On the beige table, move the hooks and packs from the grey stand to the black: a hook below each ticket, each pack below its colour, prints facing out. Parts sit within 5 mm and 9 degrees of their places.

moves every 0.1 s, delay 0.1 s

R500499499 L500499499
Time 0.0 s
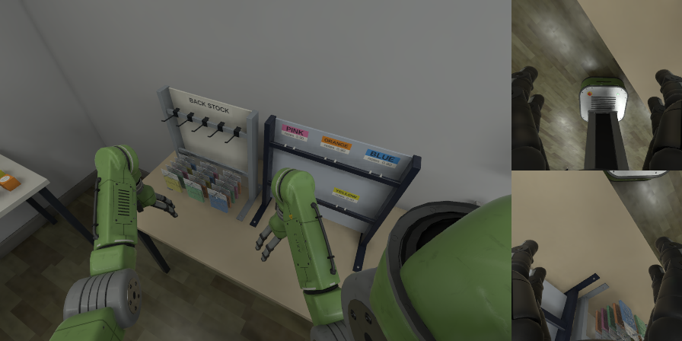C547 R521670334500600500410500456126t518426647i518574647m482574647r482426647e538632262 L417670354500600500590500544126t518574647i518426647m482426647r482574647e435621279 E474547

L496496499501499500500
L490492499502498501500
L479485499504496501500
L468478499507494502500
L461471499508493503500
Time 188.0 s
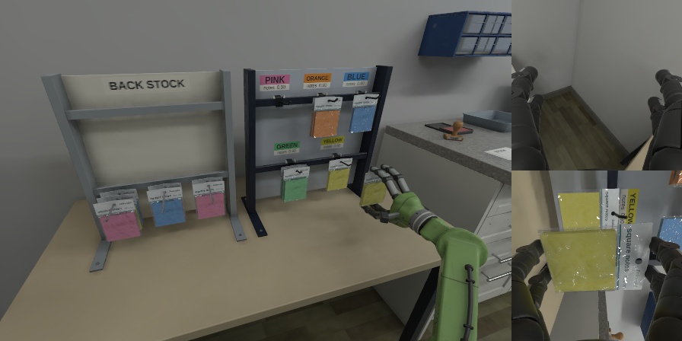C527 R588599405470500595500400500112t518436647i518565647m482565647r482438647e572629284 L347539287413520545541479589126t518574647i518426647m482426647r482574647e399603260 E495527

hold
hold
R494499503500500501500
R486499507
R478499512500499501500
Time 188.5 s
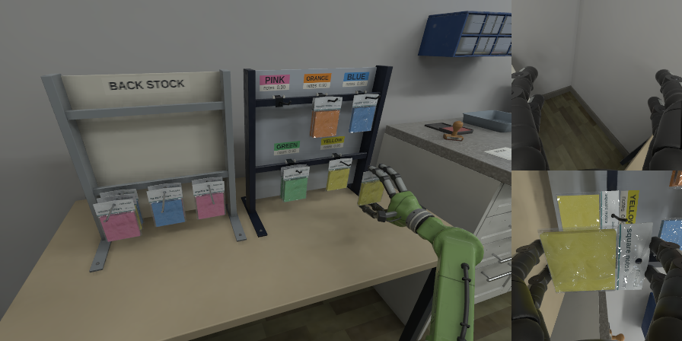C527 R585599407470500595501400500112t518436647i518565647m482565647r482438647e571629285 L347539287413520545541479589126t518574647i518426647m482426647r482574647e399603260 E495527

R474498516500499501500
R478498517
R485500516500500501500
R491499516
R495500516
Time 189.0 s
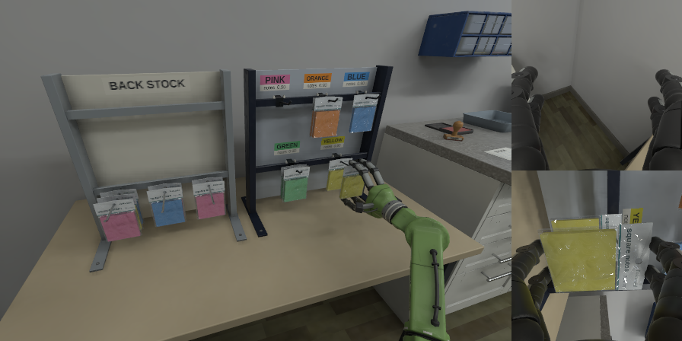C527 R576599415469499595503400500112t518436647i518565647m482565647r482438647e568628289 L347539287413520545541479589126t518574647i518426647m482426647r482574647e399603260 E495527

R496501513
R497502510
R498503508
R497505508
R496504512
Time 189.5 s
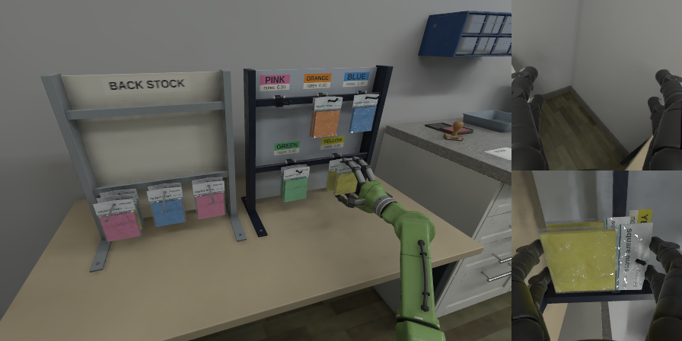C527 R573600423469499595502400500112t518436647i518565647m482565647r482438647e567625295 L347539287413520545541479589126t518574647i518426647m482426647r482574647e399603260 E495527

R495502515
R496501512
R498501507
R499500505
R499501504t500510502i500487503m500485503r500516502
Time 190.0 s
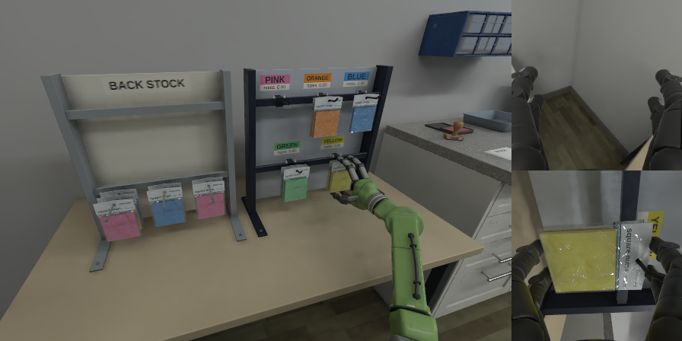C527 R572602429469499595502400500112t518436647i518565647m482565647r482438647e567623298 L347539287413520545541479589126t518574647i518426647m482426647r482574647e399603259 E495527

Rt500503501i500496501m500495501r500505501
Rt500499500i500501500m500501500r500499500
Rt500499500i500501500m500501500r500499500
Rt500498500i500501500m500501500r500498500
Rt500498500i500502500m500502500r500498500
